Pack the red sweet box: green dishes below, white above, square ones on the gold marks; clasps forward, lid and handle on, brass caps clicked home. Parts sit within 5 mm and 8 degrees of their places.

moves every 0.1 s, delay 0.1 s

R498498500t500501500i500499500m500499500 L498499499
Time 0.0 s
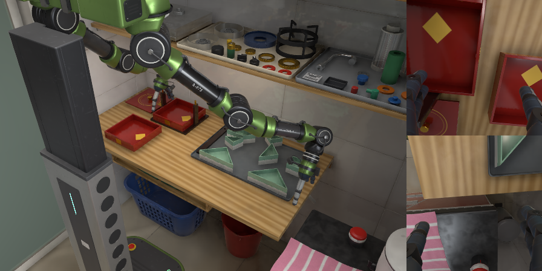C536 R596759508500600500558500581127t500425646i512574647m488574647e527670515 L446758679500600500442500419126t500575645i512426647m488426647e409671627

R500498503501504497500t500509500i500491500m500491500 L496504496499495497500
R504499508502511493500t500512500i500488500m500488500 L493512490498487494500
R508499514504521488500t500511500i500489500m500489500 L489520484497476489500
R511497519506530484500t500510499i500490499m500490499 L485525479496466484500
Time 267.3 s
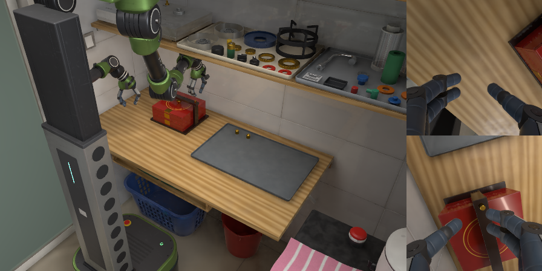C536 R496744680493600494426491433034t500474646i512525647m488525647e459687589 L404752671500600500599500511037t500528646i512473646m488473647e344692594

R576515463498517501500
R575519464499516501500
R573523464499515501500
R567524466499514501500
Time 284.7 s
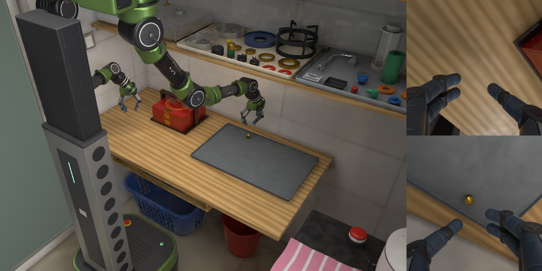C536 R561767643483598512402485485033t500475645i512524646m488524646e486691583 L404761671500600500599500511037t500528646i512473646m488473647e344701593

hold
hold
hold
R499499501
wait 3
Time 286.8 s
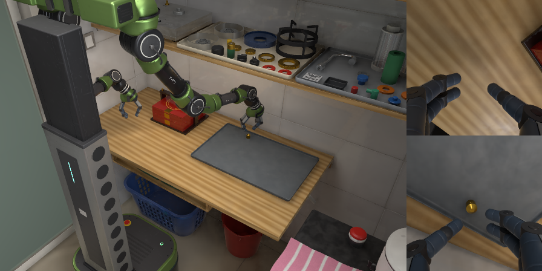C536 R561777644484598512402486485033t500475645i512524646m488524646e486700583 L403771671500600500599500511037t500528646i512473646m488473647e344711593

R499532499
R499522499
R499511499
hold
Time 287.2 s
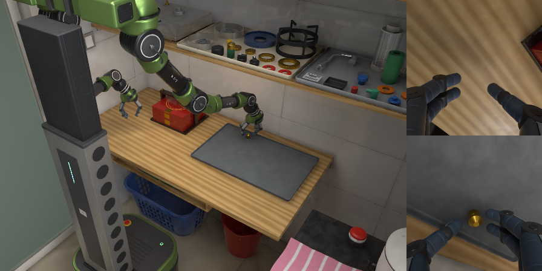C536 R561787644484598512402486486033t500475645i512524646m488524646e489698585 L404771671500600500599500511037t500528646i512473646m488473647e344711593

hold
hold
Rt500503500i500496500m500497500
Rt500504500m500496500
R499500500t500504500i500496500
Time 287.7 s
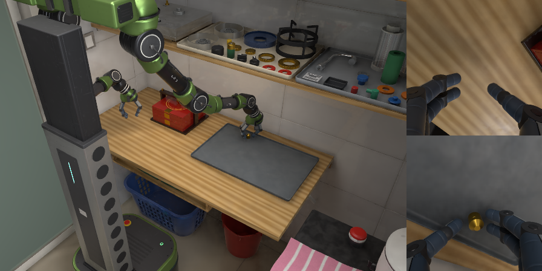C536 R561788643485598512402486486032t500475645i512524646m488524646e489698585 L404771671500600500599500511037t500528646i512473646m488473647e344711593

Rt500504500i500496500m500496500
Rt500504500i500496500m500496500
Rt500504500i500496500m500496500
R499499499t500504500i500496500m500496500
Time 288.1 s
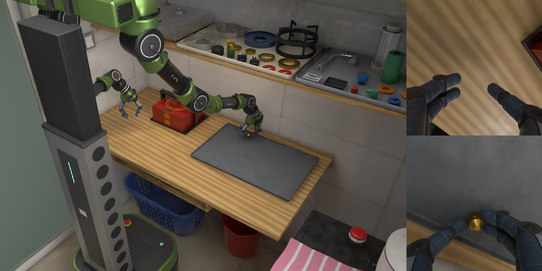C536 R561788643485598512402486486022t500480645i512519646m488519646e489698585 L404771671500600500599500511037t500528646i512473646m488473647e344711593

Rt500504500i500496500m500496500
Rt500504500i500496500m500496500
Rt500499500i500498500m500496500
Rt500504499i500496499m500497499
Rt500514494i500489496m500490496
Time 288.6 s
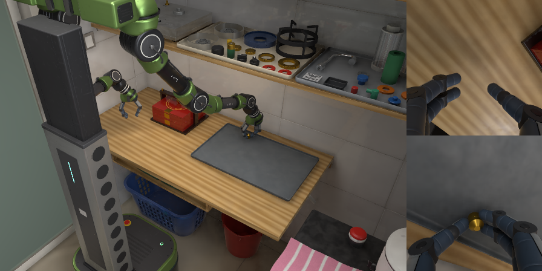C536 R561788643485598512402486486015t500484646i512515647m488515647e489698585 L404771671500600500599500511037t500528646i512473646m488473647e344711593

Rt500524488i500483492m500484493
Rt500525487i500481491m500482492
Ri500480491m500481492
Rm500480491
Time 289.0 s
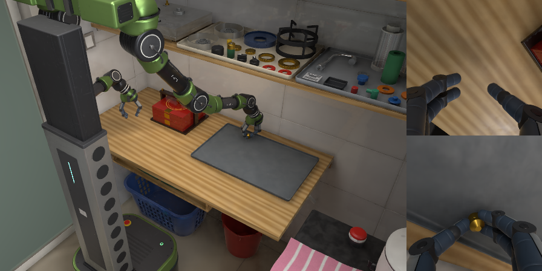C536 R561789643485598512402486486010t500487644i512514646m488514646e489698585 L404771671500600500599500511037t500528646i512473646m488473647e344711593

Rt500522489
hold
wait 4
R499497500
R499489499
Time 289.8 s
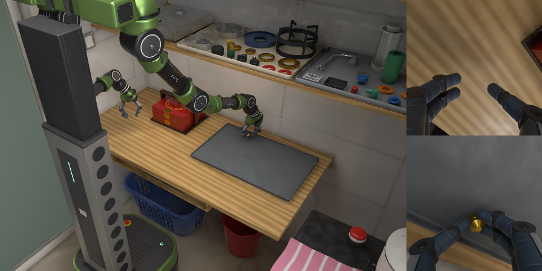C536 R561789643485598512402486486010t500487644i512513646m488514646e489698585 L404771671500600500599500511037t500528646i512473646m488473647e344711593

R499479499
R499471499
R499468499
R499475500
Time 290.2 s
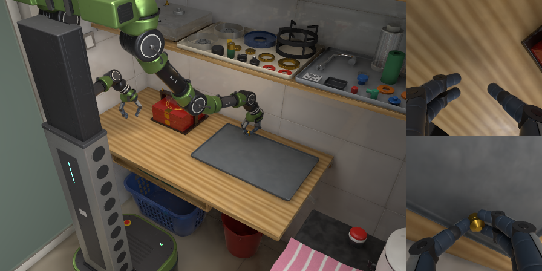C536 R561783643485598512402487486010t500487644i512513646m488514646e487699584 L404771671500600500599500511037t500528646i512473646m488473647e344711593

hold
R499494500
hold
hold
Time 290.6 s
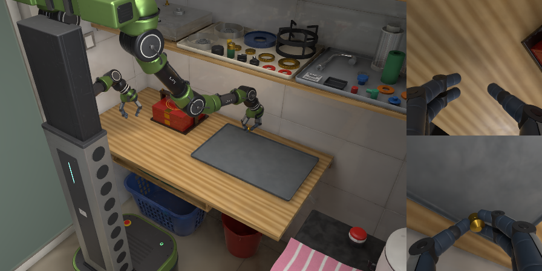C536 R561778643485598512402486486010t500487644i512513646m488514646e486701583 L404771671500600500599500511037t500528646i512473646m488473647e344711593

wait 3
R500498499
hold
hold
R489494506500499500500
R478489515
R462482527500498499500t500521490i500480491
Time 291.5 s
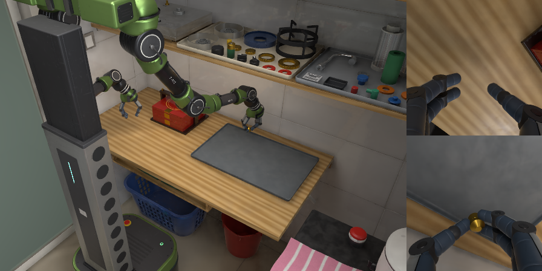C536 R561778643485598512402486486010t500487644i512513646m488514646e486701583 L404771671500600500599500511037t500528646i512473646m488473647e344711593

R451477535500497500500
R442473542500496500500
R438470545500495500500
R436469547500495500500
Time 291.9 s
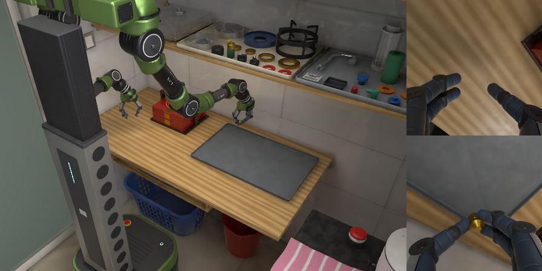C536 R548771654485598512402487483010t500487644i512513646m488514646e478703584 L404771671500600500599500511037t500528646i512473646m488473647e344711593

R435469547500495500500
R435469547500495501500
R435469547500494501500
R434469548500494501500
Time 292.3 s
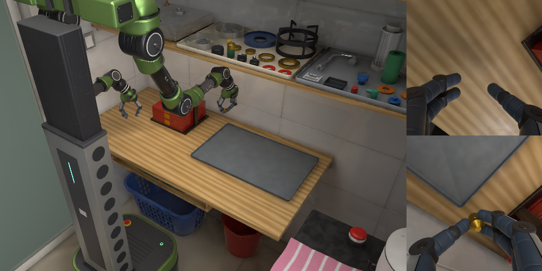C536 R528762669485598511403487478010t500487644i512513646m488514646e471704588 L403771671500600500599500511037t500528646i512473646m488473647e344711593

R434469548500494500500
R432470546500494500500
R430473544500494500500
R428476541500494501500
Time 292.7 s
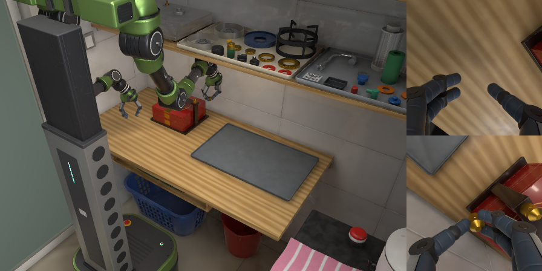C536 R508752685484598509405487472010t500487644i512513646m488514646e466702596 L403771671500600500599500511037t500528646i512473646m488473647e344711593

R425480538501495501500
R423483534501495501500
R421488530500495500500m500479490
R420491526500495500500
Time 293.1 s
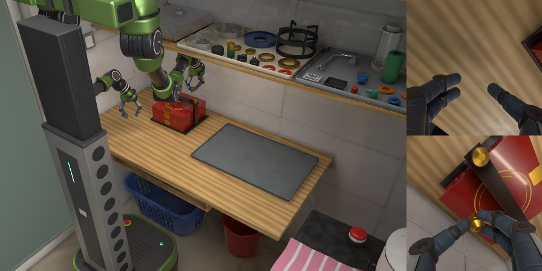C536 R485746699483598509407487466010t500487644i512513646m488514646e459698604 L403771671500600500599500511037t500528646i512473646m488473647e344711593

R421494522500495500500
R427496518500496501500
R435497515500496501500
R447498511
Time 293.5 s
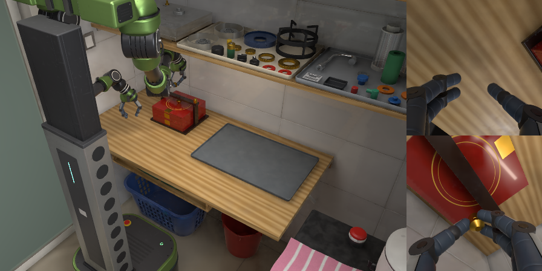C536 R461744708483598508409487461010t500487644i512513646m488514646e450695610 L403771671500600500599500511037t500528646i512473646m488473647e344711593

R458498508
R473498504
hold
hold
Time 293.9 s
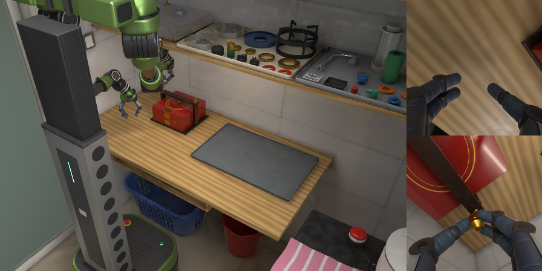C536 R446744711482598507410487459010t500487644i512513646m488514646e444692614 L403771671500600500599500511037t500528646i512473646m488473647e344711593

hold
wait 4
R501499498
hold
hold
